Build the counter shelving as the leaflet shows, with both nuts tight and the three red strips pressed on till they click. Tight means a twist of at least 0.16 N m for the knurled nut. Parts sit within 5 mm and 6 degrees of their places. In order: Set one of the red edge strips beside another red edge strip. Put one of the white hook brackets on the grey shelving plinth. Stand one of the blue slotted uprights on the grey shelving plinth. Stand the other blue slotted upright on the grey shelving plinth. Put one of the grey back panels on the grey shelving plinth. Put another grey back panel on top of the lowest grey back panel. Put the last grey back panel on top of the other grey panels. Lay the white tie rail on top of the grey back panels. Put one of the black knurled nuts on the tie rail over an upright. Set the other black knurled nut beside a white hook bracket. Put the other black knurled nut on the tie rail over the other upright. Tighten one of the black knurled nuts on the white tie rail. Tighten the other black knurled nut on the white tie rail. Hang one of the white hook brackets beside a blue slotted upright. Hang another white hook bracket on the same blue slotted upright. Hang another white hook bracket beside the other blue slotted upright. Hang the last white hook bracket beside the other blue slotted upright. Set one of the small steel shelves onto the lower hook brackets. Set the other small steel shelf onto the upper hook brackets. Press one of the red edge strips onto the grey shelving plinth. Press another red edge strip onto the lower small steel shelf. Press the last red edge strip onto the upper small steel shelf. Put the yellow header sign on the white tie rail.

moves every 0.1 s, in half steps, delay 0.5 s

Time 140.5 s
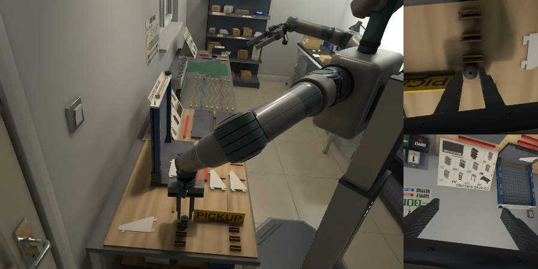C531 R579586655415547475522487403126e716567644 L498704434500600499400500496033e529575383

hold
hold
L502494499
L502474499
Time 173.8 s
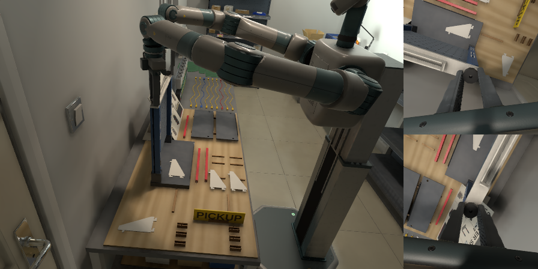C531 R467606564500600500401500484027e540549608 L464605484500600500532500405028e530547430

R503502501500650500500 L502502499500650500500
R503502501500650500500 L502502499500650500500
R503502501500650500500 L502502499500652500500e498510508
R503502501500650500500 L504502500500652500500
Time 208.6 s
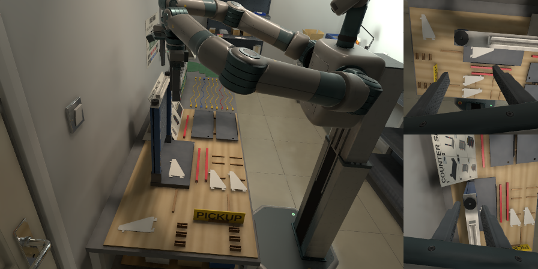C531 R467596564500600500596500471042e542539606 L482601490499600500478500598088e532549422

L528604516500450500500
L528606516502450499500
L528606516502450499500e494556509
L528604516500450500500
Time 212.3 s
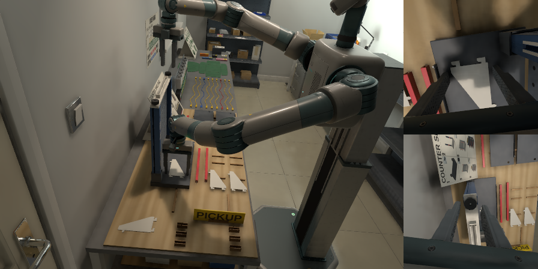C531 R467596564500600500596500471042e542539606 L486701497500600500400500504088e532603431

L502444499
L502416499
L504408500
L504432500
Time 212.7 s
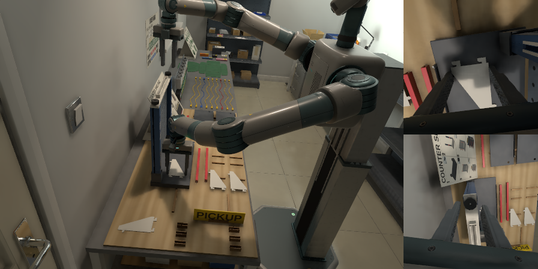C531 R467596564500600500596500471042e542539606 L486701497500600500400500504073e532603432

hold
hold
hold
hold
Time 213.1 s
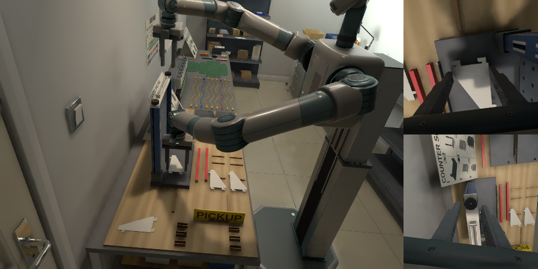C531 R467596564500600500596500471042e542539606 L485693497500600500400500504073e531600430

hold
R504498500496486505490 L515484521511512503500
R506498499493470511485 L528472542523524503500
R521506499490458515500 L538462559533532504500
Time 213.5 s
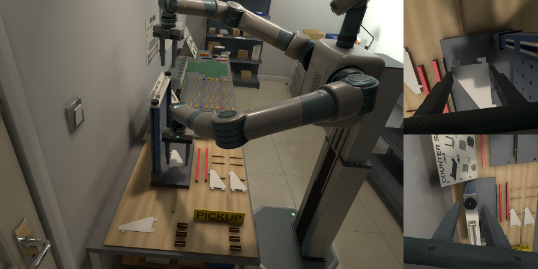C531 R467596564500600500596500471042e542539606 L486687497500600500400500504073e531596428

R544514499490454518500e533510581 L544458565535536504500e511502468
R571524501490454518500 L544458565535536504500
R595530503489454516500 L547458565537538503500
R611536505489452516500 L546458564537538503500
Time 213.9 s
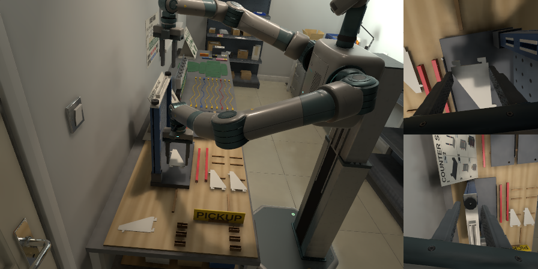C531 R467596564499600499597501474028e542539606 L486686498500600503400500507073e531596427

R619540503489452516500 L547456565537538503500
R621542504489452516500 L546456564537536503500
R625542502488452514500 L546454564537536503500
R625542502488452514500 L546456564537536503500
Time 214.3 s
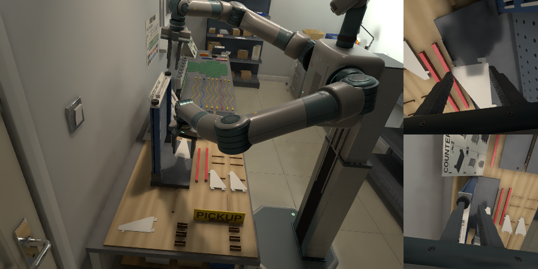C531 R474599564490599493599510499027e547540619 L493680508500598521404494526073e532596421

R625542502488452514500e576546587 L547454563537536503500
R625542502489452516500e579542581 L546456561537536503500
R625542502489454516500 L548454560537536503500
R623540503489452516500 L548454560537538503500
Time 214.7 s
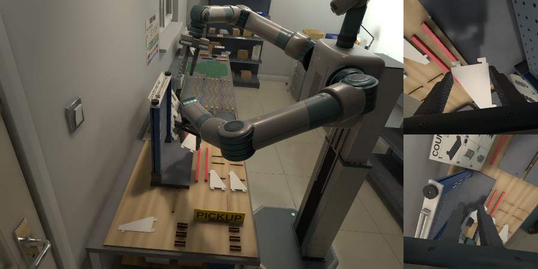C531 R492605565483597484595521524027e558545638 L500673519504591540411485543073e535599417

R618538501489452516500 L548454560537538503500
R603534501490452515500 L548454560537538503500e504536526
R585526498490452515500 L550452559537536503500
R556514496490454515500 L549452557537536503500
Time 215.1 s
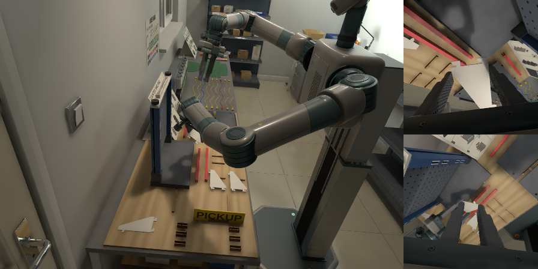C531 R512612566480594473583531546027e570552653 L507666529513582556422473557073e537603416

R534506494489456513500 L550452556537536503500
R514500496492468510500 L550452556537536503500
R507500496 L547456551535534504500
L536468537525526503500
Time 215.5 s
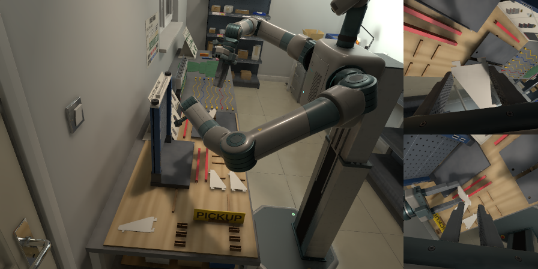C531 R530618566479590462564542564027e584560665 L515659540525570567436460565073e538609418

R502498496 L520480518
hold
L503496498502500499500
hold
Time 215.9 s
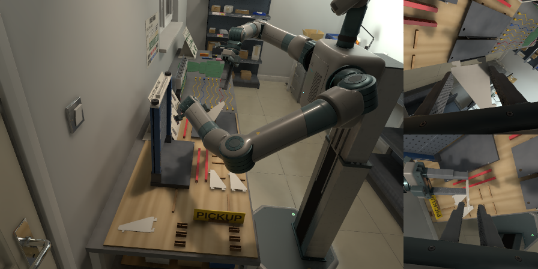C531 R535620566482587453545549574027e592564669 L522652549538556574451445567073e538615424

hold
hold
hold
R500500496
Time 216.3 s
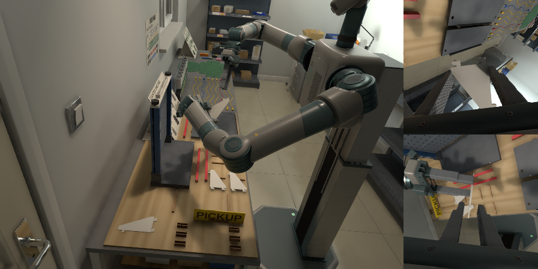C531 R535620566483586452544550574027e592565669 L525649553544550575457439566073e539619428

L502498496
hold
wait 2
R497524483
R493550469501498502500e464514482
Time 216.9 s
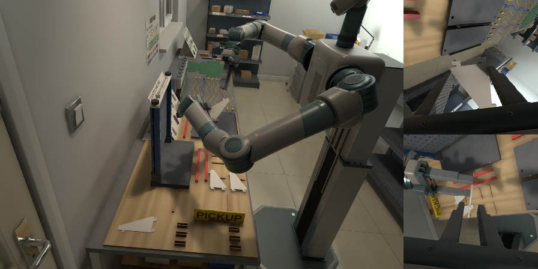C531 R535620566483586452544550574027e592565669 L525649553544550575457439566073e539619428

R487572456e451524476
R485578453e447530474
R485580453e448538473
R487578456e453538472 L503496498
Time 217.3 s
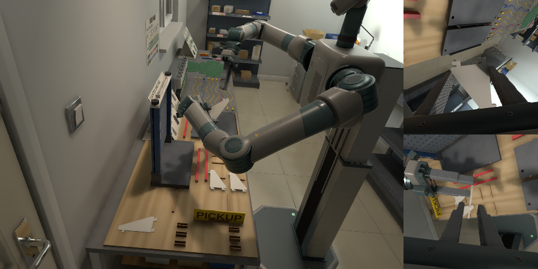C531 R535620566483586452544550574027e592565669 L525649552544550575457439566073e539619428

R491568461e459534475
R490550468499500503500e466526479
R495530480
hold
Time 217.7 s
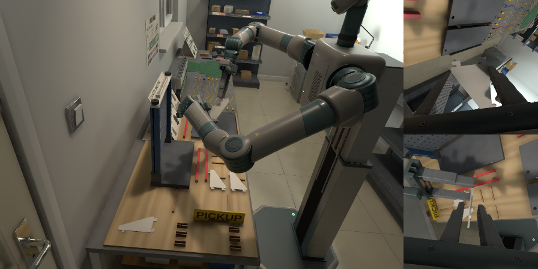C531 R532632559483586453543550575027e586568666 L525649552544550575457439566073e539619428

hold
R502498496500500500473
hold
hold
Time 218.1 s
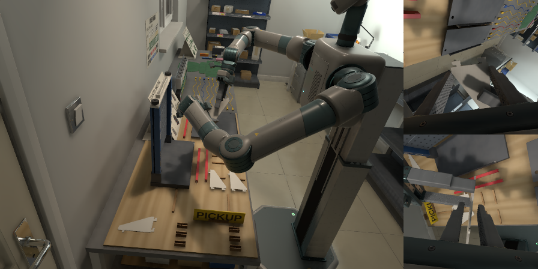C531 R530642554482586452543550575027e579573662 L525649552544550575457439566073e539619428

hold
hold
hold
L502498499500500500517
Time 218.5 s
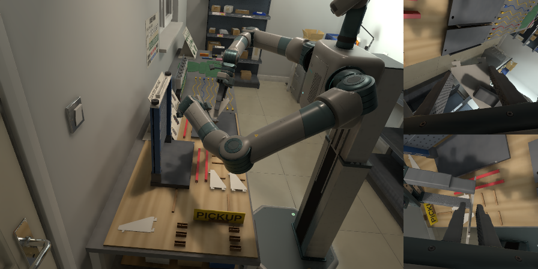C531 R530644553482586452543550575006e578574661 L526649552544550575457439566073e539619428

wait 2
L503498498
L497490488e499490498
L486478469e498482485
L473466448e498474473
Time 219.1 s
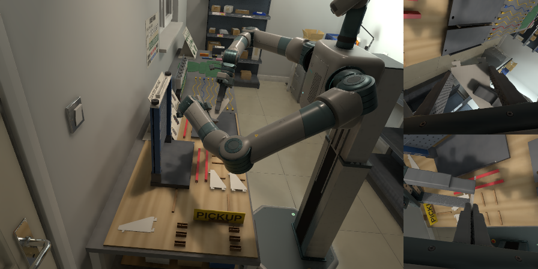C531 R530644553482586453543550575002e577574661 L525649552544550575457439566073e539619428

L467460438e498474466
L471464445e498478473
L483474464
hold
hold
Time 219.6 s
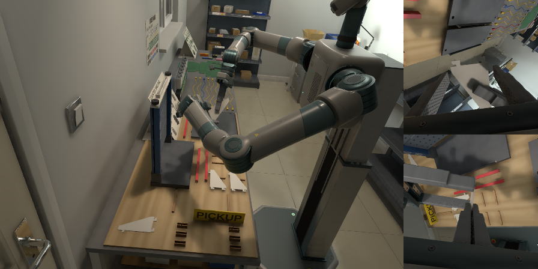C531 R530644553482586452543550575002e578574661 L525648551544550575457439566090e539618427

hold
hold
R480512505511498510500 L506490452489490502500
R457528510523494519500 L510480408479478504500
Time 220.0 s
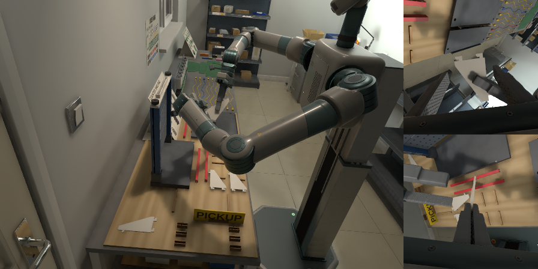C531 R530644553482586452543550575002e578574661 L520642543543550575457439566090e539614422

R440542513533490527500 L513472366471468506500e534434363
R435546512535488530500 L516470352469466507500e542422358
R432548515536488532500 L517470350468466505500e549418365
R430546519536488532500 L517470350468466505500e557420374
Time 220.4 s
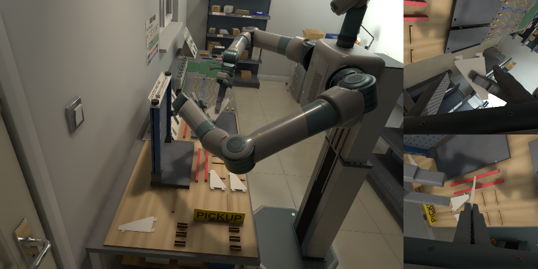C531 R530644553482586452543550575002e578574661 L520642542544550575457439566090e539614422

R431546521536488532500 L516470352468466505500e563422385
R430544519536488532500 L515468351466466506500
R431544518535488530500 L517468350465466505500
R430544516535488530500 L517468347465466505500
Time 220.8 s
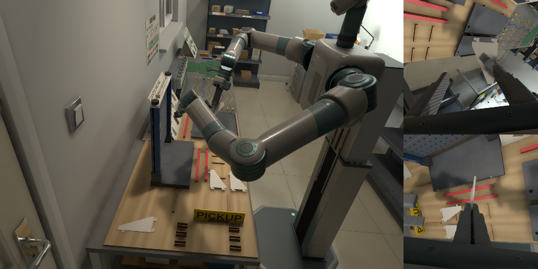C531 R522650555474589464534544583002e571575657 L521639525531561573448447567090e543606403

R431544518535488530500e459528452 L517468347465466505500
R431542518536488532500 L517468347465466505500
R431540518536488532500 L517468347466466506500
R435538516535488530500 L517468347466466506500e583448440
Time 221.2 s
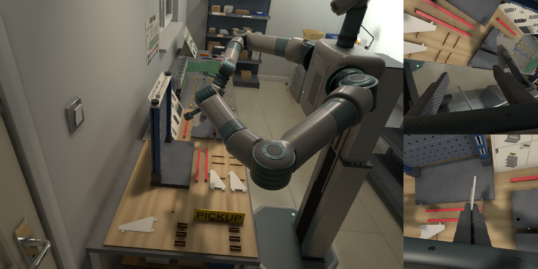C531 R510658558460589479521531593002e564578650 L523634501515574565437456564090e554593383

R453526512525492522500 L517468347465464505500e582452446
L519466346465464505500e580456454
L519466346465464505500
L519464346465466505500
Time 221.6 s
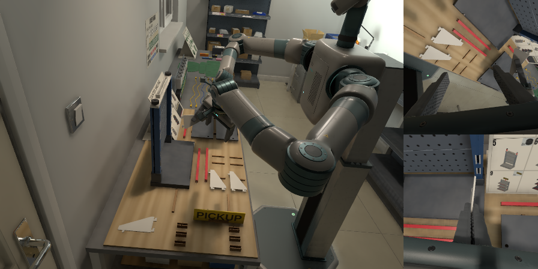C531 R499665561447584493511515598002e558582643 L526629476501586552426466558090e567582368

L521464345465466505500
L519464353467466504500
L515474393476476503500
L509484441485486502500
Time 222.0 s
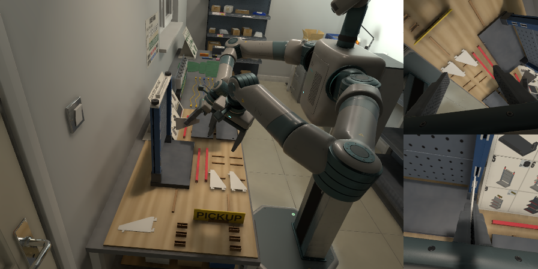C531 R490671563436577503504500600002e554587637 L528624451489593534416473547090e582574358

hold
hold
hold
hold
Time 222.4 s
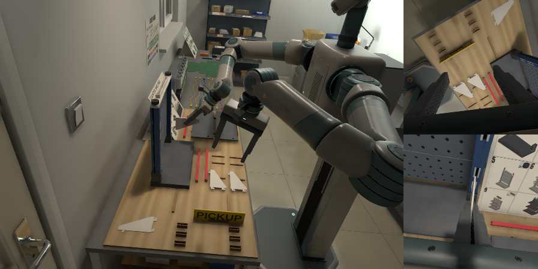C531 R490671563436577503504500600002e554587637 L531619426482597514409478535090e596570352

hold
hold
R502498503 L503498505
hold
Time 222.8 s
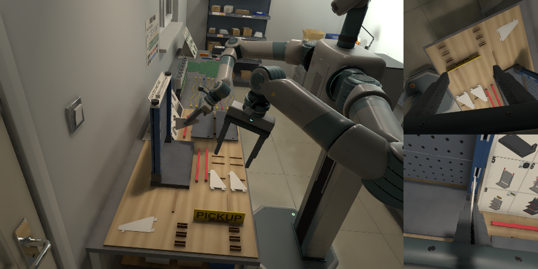C531 R490671563436577503504500600002e554587637 L532617419480598507407479530090e599570351

hold
R502496503
hold
hold
hold
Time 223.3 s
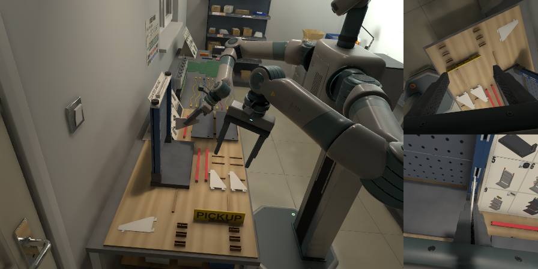C531 R490671563436577503504500600002e554587637 L532617419480598507407479530090e599570351

R490500503
R478500506
R474500507
R480498505e493492492
R489498502
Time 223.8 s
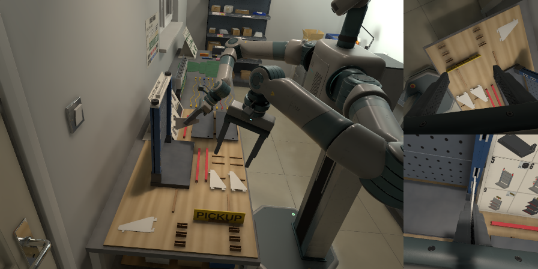C531 R490670563436577503504500600002e554587637 L532617419480598507407479530090e599570351

hold
hold
hold
R497500502
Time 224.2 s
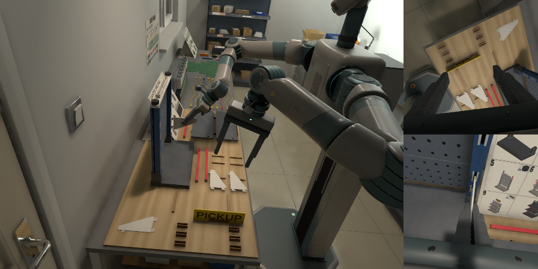C531 R487671564436577503504500600002e554587637 L532617419480598507407479530090e599570351

R491502501
R489506502
R494508501
R497512502
R501514502 L502496503
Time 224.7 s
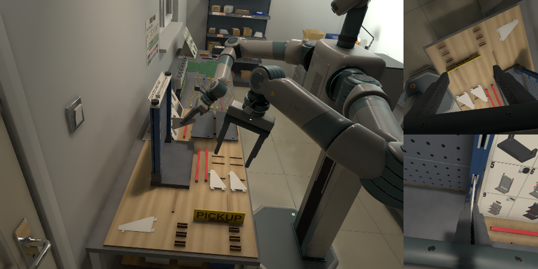C531 R485671564436577503504500600002e553586636 L532617419480598507407479530090e599570351

hold
hold
hold
hold
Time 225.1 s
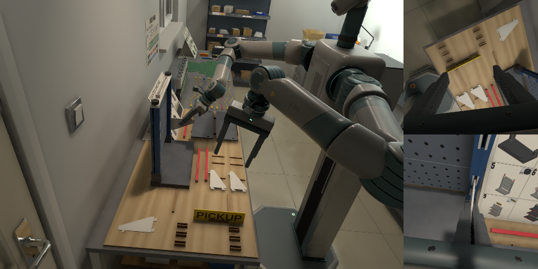C531 R484672564436577503504500600002e553587636 L532617419480598507407479530090e599570351

R501498502500500500522
hold
hold
R503500501
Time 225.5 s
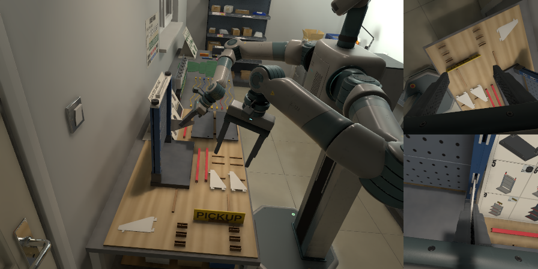C531 R484674564436577503504500600002e553588635 L532617419480598507407479530090e598570351

R505496501
R523474500
R542450500e508474516
R558430500e510462520
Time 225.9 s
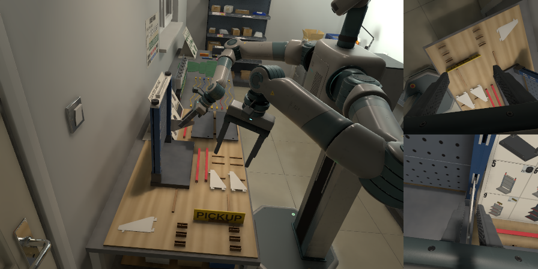C531 R484674564436577503504500600024e553588635 L532617419480598507407479530090e598570351

R566422500e512458523
R569420498e511456522
R566424500e510462517
R547446500e506472510
R526470501e502486503
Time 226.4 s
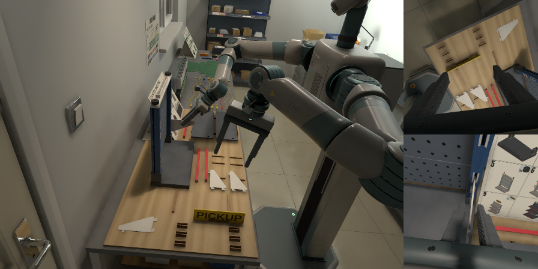C531 R487670564436577503504500600024e554587637 L532617419480598507407479530090e598570351

Re499496498
R504496502
hold
hold
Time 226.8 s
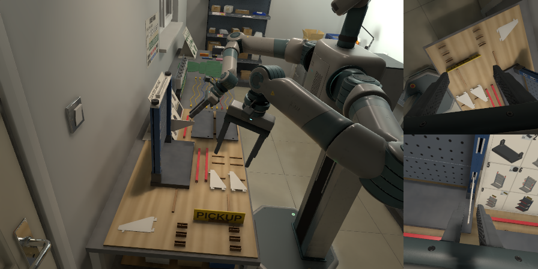C531 R498657563436577503504500600024e556580640 L532617419480598507407479530090e599570351

L504534530500496496503
L506568560498490492500
L506600587498488489495
L504608596498488492500e403532545
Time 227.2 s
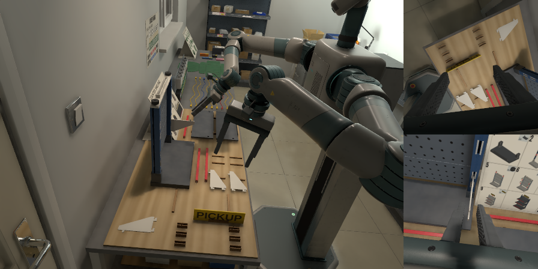C531 R500655563436577503504500600024e556578641 L532617419480598507407479530090e598570351

L505610597498488492500
R503498501 L507608596499490494500
L510608597500490493500
L507610596500490493500
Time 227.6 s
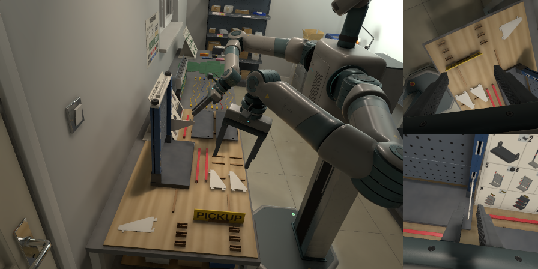C531 R500655563436577503504500600024e556578641 L532623424483598506406482528093e595571352

L507610596500490493500
L505610597498490492500
L507610596498490492500
L507610596499490494500
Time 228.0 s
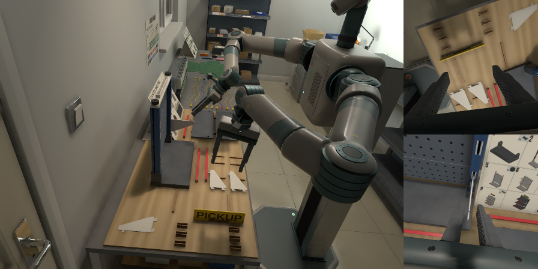C531 R500655563436577503504500600024e556578641 L532642440487599503403487521088e579577360

L507610596500488493500
L507608596500488493500
L506608595499488491500e451576597
L505604590499488491500
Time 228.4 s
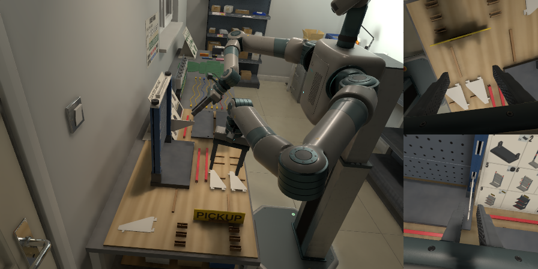C531 R500655563436577503504500600024e556578641 L533660455492600502402492516088e565588371

L504574565499490494500
L506540536
L503512512
hold
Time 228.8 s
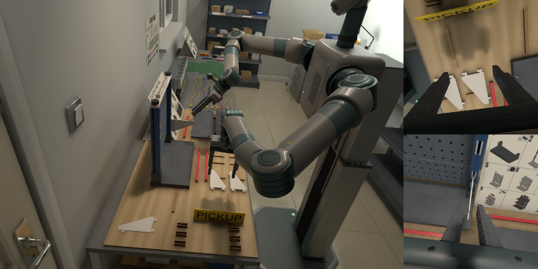C531 R500655563436577503504500600024e556578641 L533676469496600501401496510088e554601386

hold
hold
hold
hold
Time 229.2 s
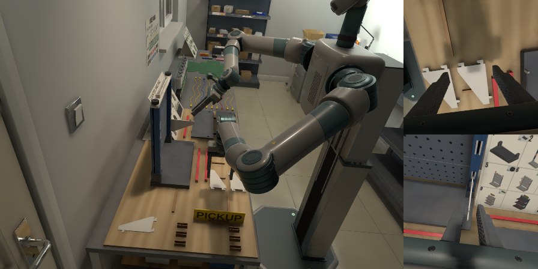C531 R499655563436577503504500600024e556578641 L534690481500600499400500504088e549611398

L502498499
L501498497
hold
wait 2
L503540501
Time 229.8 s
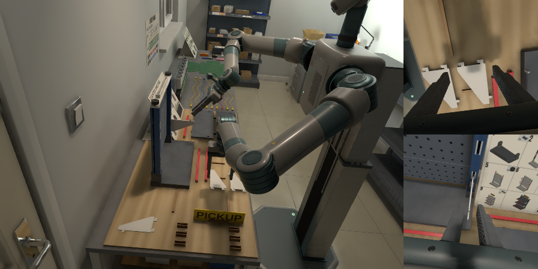C531 R500655563436577503504500600024e556578641 L534690481500600500400500504088e549611398

L502578499
L504598500
L502586499
L502556499
hold
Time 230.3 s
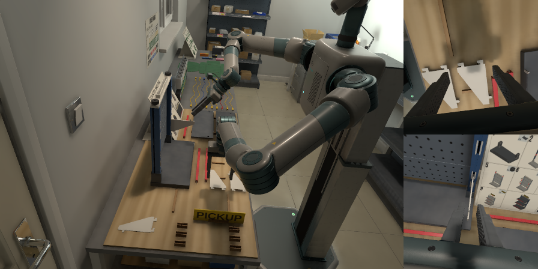C531 R500655563436577503504500600024e556578641 L534690481500600500400500504088e549611398

hold
L502500499501500502460
L502498499500500500460
L502498499500500500460
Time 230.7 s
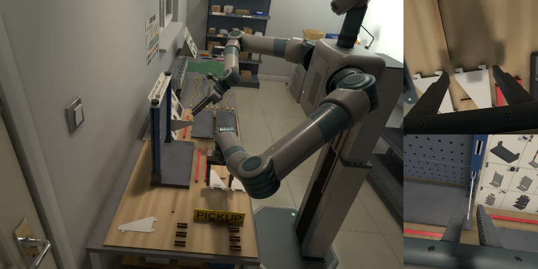C531 R500655563436577503504500600024e556578641 L534703481501600500400501504088e551617400

L501498502500500500490
L501494502500500500490
L501470502500498500490
L502440499
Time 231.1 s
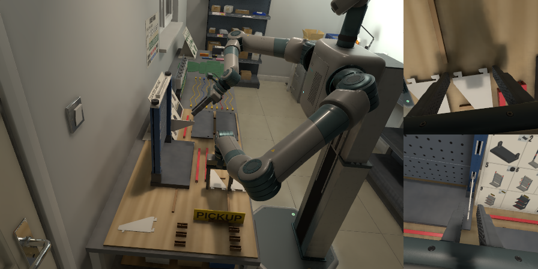C531 R500655563436577503504500600024e556578641 L534707481500600500400500504073e552619400

L502416499
L502410499
L502434499e484464493
hold
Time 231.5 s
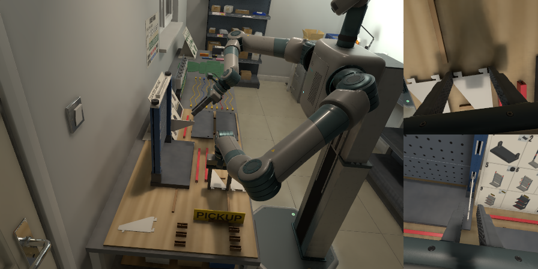C531 R500655563436577503504500600024e556578641 L534707481500600500400500504073e552619400

hold
hold
hold
R523476479492492491500 L497486511512510509500
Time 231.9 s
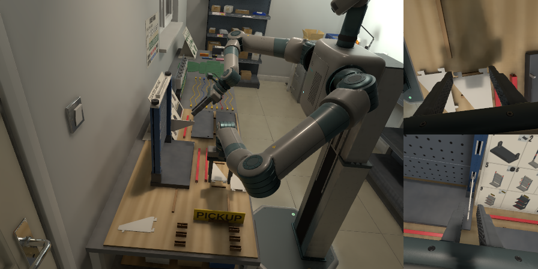C531 R500655563436577503504500600024e556578641 L534694481500600500400500503073e550615398

R541456459483484480500 L491474524522518517500
R556436443476478472500 L486458534531524524500
R562430437473476467500e521436523 L483450541533526524500
R565428437473474467500e521434520 L481444546536526525500
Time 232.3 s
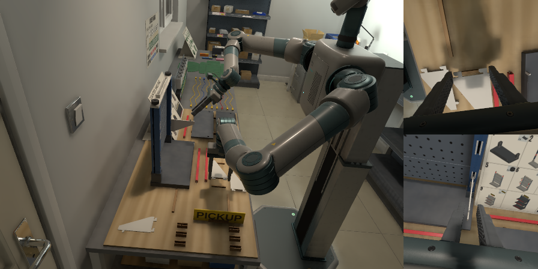C531 R500655563436577503504500600024e556578641 L534692481500600500400500503073e549612398

R563428438472474465504 L480442547536528525500
R565428437472474465500 L479438550536528525500
R565426437472474465500 L480434552536528525500
R567424436472474465500 L480434552534526526500
